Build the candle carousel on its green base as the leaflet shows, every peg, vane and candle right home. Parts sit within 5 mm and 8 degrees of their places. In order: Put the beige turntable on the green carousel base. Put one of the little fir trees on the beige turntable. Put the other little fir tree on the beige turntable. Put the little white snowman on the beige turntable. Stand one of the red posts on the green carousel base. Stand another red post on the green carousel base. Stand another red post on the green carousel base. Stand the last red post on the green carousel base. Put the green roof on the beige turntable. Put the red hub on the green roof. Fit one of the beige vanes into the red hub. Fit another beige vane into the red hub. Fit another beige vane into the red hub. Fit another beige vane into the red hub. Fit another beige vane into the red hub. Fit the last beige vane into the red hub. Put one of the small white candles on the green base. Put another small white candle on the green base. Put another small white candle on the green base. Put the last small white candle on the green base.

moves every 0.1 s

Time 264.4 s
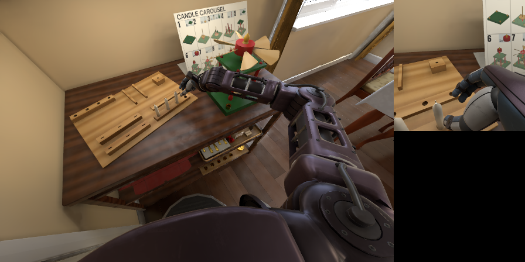C557 R487596368433574499497499600028t513519604i520560605m506560606r492534556l482533550e576564313

R499501498
R499500499
hold
R499499499500500500500
hold
R496502499
R489506498500501500500
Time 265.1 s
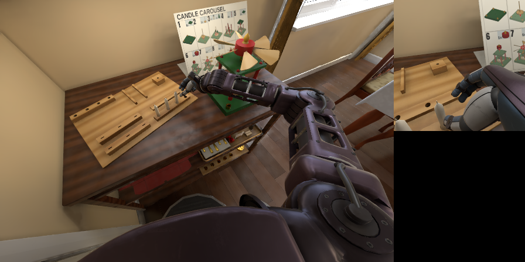C557 R486597368429571498498500600028t513519604i520560605m506560606r492534556l482533550e577566312

R483509498t500505500i500495500m500494500
R482509499
R487507499t500505500i500495500m500494500
R494503499t500504500i500494500m500494500
Rt500504500i500495500m500494500
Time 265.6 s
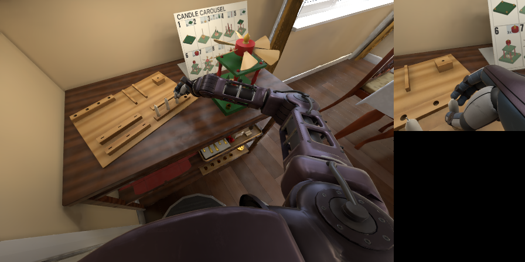C557 R480600368429571499499501600016t513524604i520554605m506553606r492534556l482533550e572570314

Rt500504500i500494500m500494500
Rt500504500i500494500m500494500
Rt499500500i500494500m500499499
Rt500503499i499498499m499497498
R499500499t500505498r500500498l500500499
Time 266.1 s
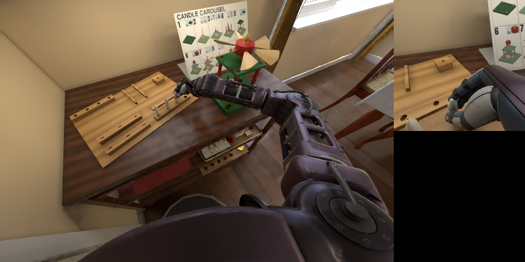C557 R480600368429571499499500600010t513525605i521547606m506548605r492534556l482533550e572569314

Rl500500498
hold
R499496499t500504499r500501498e502495501
R499489499e502491502
R499482499e503489502
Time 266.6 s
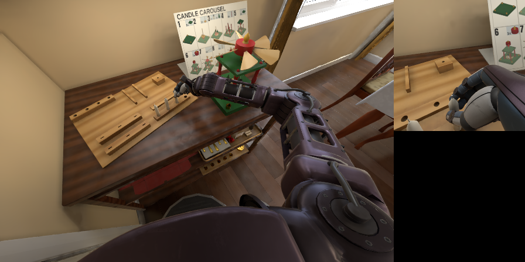C557 R480599368429571499499501600009t513526604i520548605m505548605r492534553l482533548e572568314

R500480499e502490502
R500484499e503492501
R499491499
hold
hold
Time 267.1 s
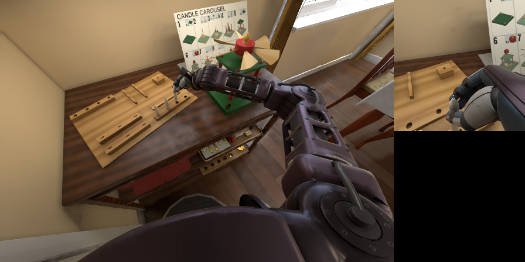C557 R480592368429571499499500600009t513526604i520548605m505548605r492534553l482533548e572565315

hold
R507498495
R516497490501501500500
R529496484501504500500
R538497480502508499500
R547496479503510498500
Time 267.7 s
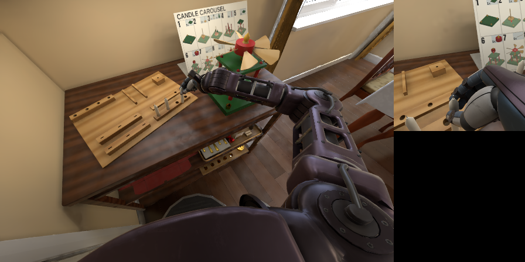C557 R490591363430571504504499600009t513526604i520548605m505548605r492534553l482533548e582565310

R554496479503511498500
R558496482503511498500e544488464
R559496485502511498500e541483462
R559495491501510498500
R558495495501509499500
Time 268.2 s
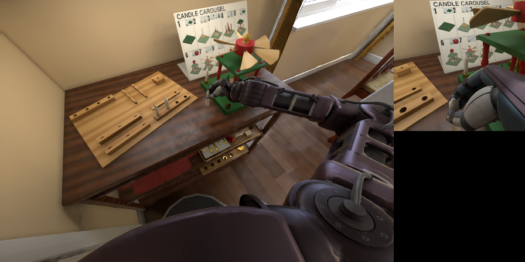C557 R518589355434573520523494597009t513526604i520548605m505548605r492534553l482533548e601559292

R552496500501507499500
R544497503500505499500
R532499506
R522502506500502499500
R510502504
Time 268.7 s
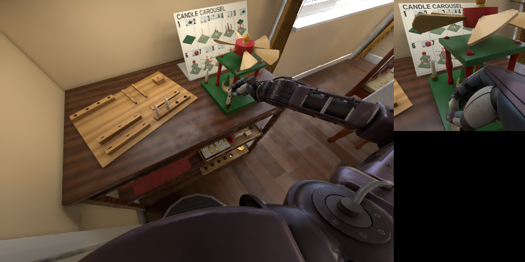C557 R538589357437573525530493595009t513526604i520548605m505548605r492534553l482533548e610553280

R503501501
hold
hold
hold
R499502500
R499504500
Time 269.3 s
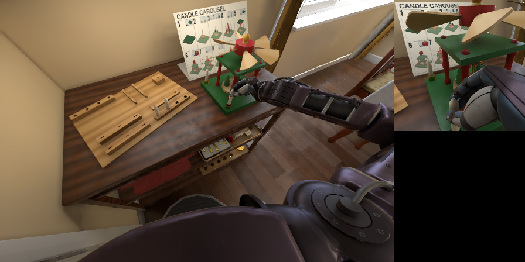C557 R539590357437573526531493595009t513526604i520548605m505548605r492534553l482533548e610553279

R499506500
R499506500
R499507499
R499507499
R499505499
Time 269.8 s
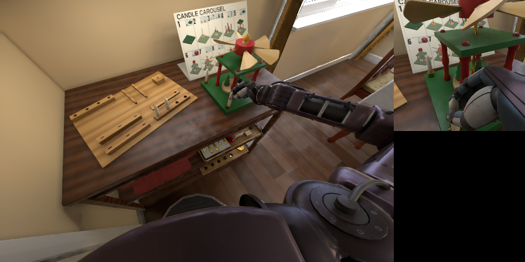C557 R539593357437574526531493595009t513526604i520548605m505548605r492534553l482533548e610554279

hold
R499500500
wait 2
R499501500
R499503500
R499505500
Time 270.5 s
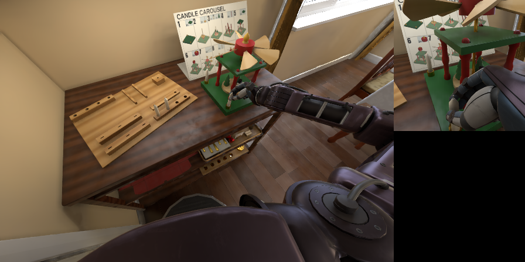C557 R539594357437573526531493595009t513526604i520548605m505548605r492534553l482533548e610555280

R499505500t499503500l500500499
R499504500t500501500i500499500m500499500l500500499
Rt500499500i500501500m500501500l500500501
Rt500497500i500503500m500504500l500500501
Rt500495500i500506500m500506500
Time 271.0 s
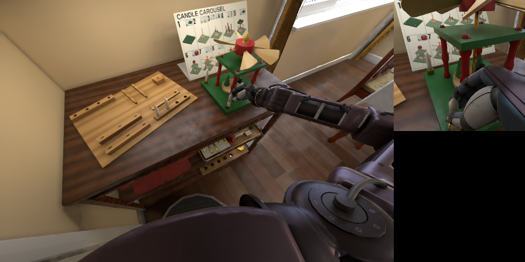C557 R539595358437573526531493595014t512524605i520550605m505550605r492534552l482533548e609555280

Rt500492500i500510500m500511500r500500501l500500501
Rt500496500r500500502
hold
Rl501500501
Rr500499501
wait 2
R506495497
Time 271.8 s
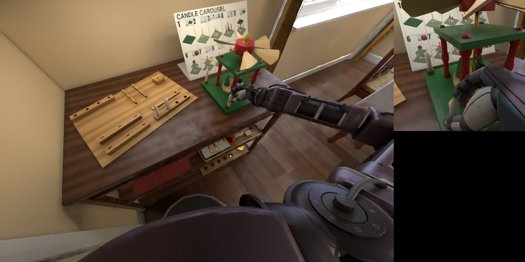C557 R539595358437573526531493595028t512519605i520559605m505560605r492534555l482533550e609555280

R513489493
R515482486
R510478481500498500500
R491474476500492502500
R471474477501486503500
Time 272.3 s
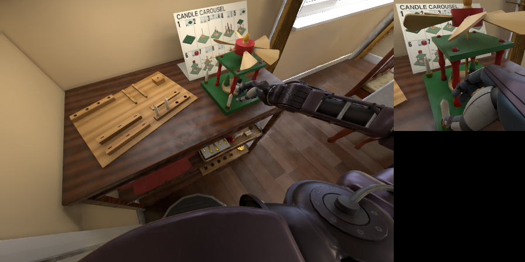C557 R543587351436573523527493596028t512519605i520560605m505560605r492534555l482533550e613549272

R452482486501482503500
R441492498500481503500
R437501509498482502500e476518548
R437507514498483501500
R438510517498485500500
